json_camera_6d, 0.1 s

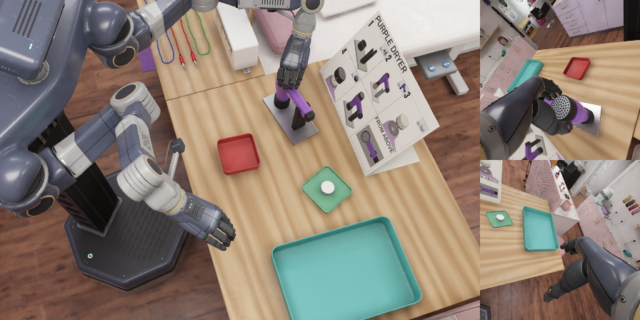R -76 141 1096, -1 41 91, 94 32 -13, 96, tips 15 -12 123, 21 106 124, 4 106 125, -13 107 122, -28 104 102. L 143 -264 1502, -1 42 91, 33 -86 40, 66, tips 15 -6 124, 21 -87 126, 4 -87 125, -12 -88 122, -28 -90 109. Base. Camera 1450, 1 -41 -91
{"right": {"position": [-0.076, 0.141, 1.096], "rotation": [0.343, -0.856, 0.387, 0.939, 0.319, -0.127], "gripper": 0.096, "thumb": [0.015, -0.012, 0.123], "index": [0.021, 0.106, 0.124], "middle": [0.004, 0.106, 0.125], "ring": [-0.013, 0.107, 0.122], "little": [-0.028, 0.104, 0.102]}, "left": {"position": [0.143, -0.264, 1.502], "rotation": [-0.944, -0.303, 0.130, 0.330, -0.857, 0.397], "gripper": 0.066, "thumb": [0.015, -0.006, 0.124], "index": [0.021, -0.087, 0.126], "middle": [0.004, -0.087, 0.125], "ring": [-0.012, -0.088, 0.122], "little": [-0.028, -0.090, 0.109]}, "base": [0.000, 0.000, 0.000]}

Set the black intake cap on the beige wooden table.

{"right": {"position": [-0.076, 0.141, 1.096], "rotation": [0.343, -0.856, 0.387, 0.939, 0.318, -0.129], "gripper": 0.096, "thumb": [0.015, -0.012, 0.123], "index": [0.021, 0.106, 0.124], "middle": [0.004, 0.106, 0.125], "ring": [-0.013, 0.107, 0.122], "little": [-0.028, 0.104, 0.102]}, "left": {"position": [0.143, -0.265, 1.502], "rotation": [-0.893, -0.414, 0.178, 0.451, -0.812, 0.370], "gripper": 0.066, "thumb": [0.015, -0.007, 0.124], "index": [0.021, -0.087, 0.126], "middle": [0.004, -0.087, 0.125], "ring": [-0.012, -0.088, 0.122], "little": [-0.028, -0.089, 0.109]}, "base": [0.000, 0.000, 0.000]}
